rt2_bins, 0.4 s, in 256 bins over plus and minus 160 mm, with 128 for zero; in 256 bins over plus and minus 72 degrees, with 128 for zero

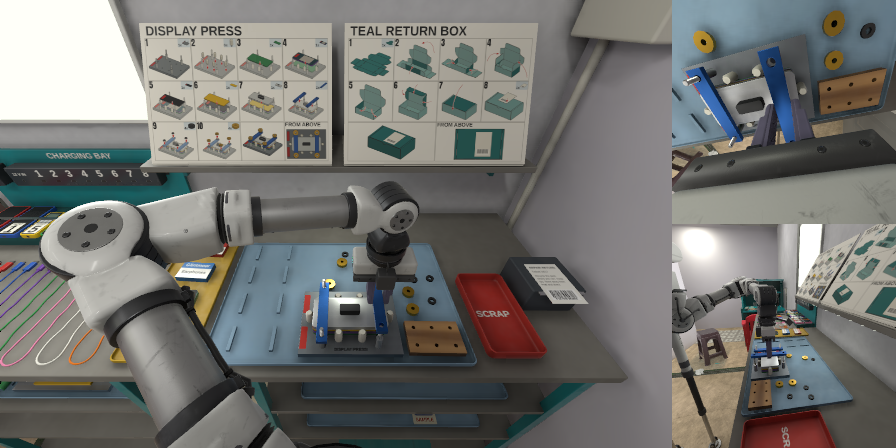R 602 -87 101, 0 0 -100, 0 -100 0, 21. Base. Head 0 38. Camera 256 0 563, 79 0 -62, 0 -100 0

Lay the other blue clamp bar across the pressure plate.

0 128 128 120 128 128 128 226 128 128 128 128 128
